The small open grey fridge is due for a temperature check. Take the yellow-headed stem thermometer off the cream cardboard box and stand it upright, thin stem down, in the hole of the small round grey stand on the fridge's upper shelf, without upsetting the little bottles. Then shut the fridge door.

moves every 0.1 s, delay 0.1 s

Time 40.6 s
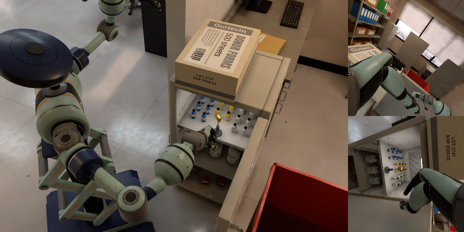C547 R544757448565576502496500600009t515530623i516565625m507544573r490540565e464720360 L468651539524538411403502475096t515512623i521394624m504394625r487393622e409709597

R499469453500509501500t501510498i501489497m500500498r500500498
R499470453500510501500t500501500i500498500m500499500r500499500
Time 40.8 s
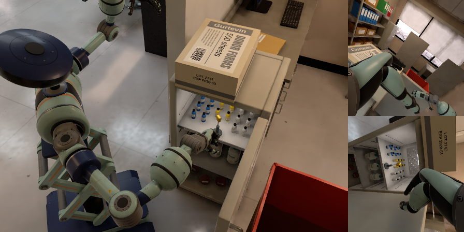C547 R544751438564577498503500600009t515530624i515564625m507544574r490540566e459719355 L468651539524538411403502474096t515512623i521394624m504394625r487393622e409709597

R499469453500510502500t500499501m500500501r500500501
R501469453500510502500t501507498i501494498m500500499r500500499
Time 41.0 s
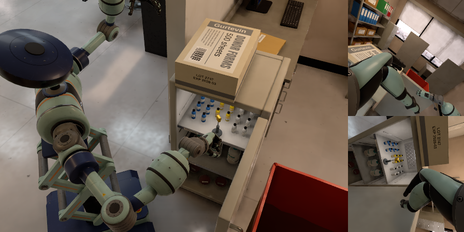C547 R544745427563577493510500599003t515534623i516560624m507543573r490540565e454718351 L468651539524538411403502475096t515512623i521394624m504394625r487393622e409709597

R505470454500510502500t500500501i500500501m500500501r500500501
R517476457500510502500t500499501i500501501r500500501
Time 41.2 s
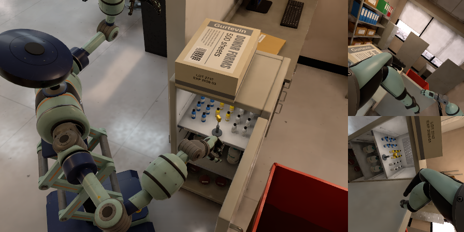C547 R544738417561578489517500599000t516536623i516557624m507544573r490540565e450718348 L468651539524538411403502475096t515512623i521394624m504394625r487393622e409709597

R529483461501511502500t500505499i501495499m500500499r500500499e517491514
R541490469500511502500t500500501i500499500m499500500r500501500
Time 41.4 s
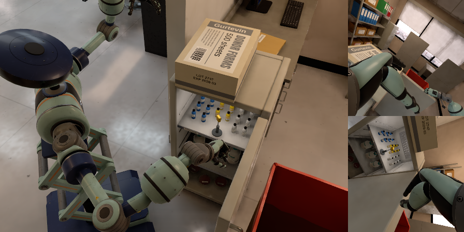C547 R549733408559579485524500597003t515534624i516560625m507543574r490540566e449717347 L468651539524538411403502474096t515512623i521394624m504394625r487393622e409709597

R547494473500511501500t500506498i500495498m500500499r500500499
R549498477500510501500t499497501i499503501m500500501r500500501
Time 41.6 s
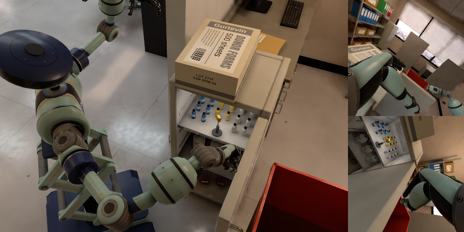C547 R558732402556580481532500595000t515537624i516557624m506543573r490540565e453715350 L468651539524538411403502474096t515512623i521394624m504394625r487393622e409710597

R548501477500510501500
R543511479500509501500
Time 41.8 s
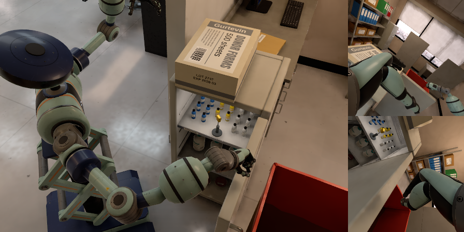C547 R572732395553582477540500592000t515536624i516558625m506543574r490540566e462713359 L468651539524538411403502474096t515512623i521394624m504394625r487393622e409709597

R536523483500508500500
R521535490499505500500
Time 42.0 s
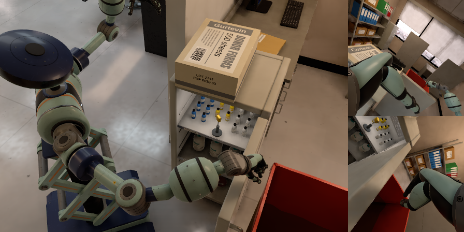C547 R580736391551582474546500589001t515535624i516559625m506543574r490540566e467713364 L468651539524538411403502474096t515512623i521394624m504394625r487393622e409709597

R507541496
R499537499
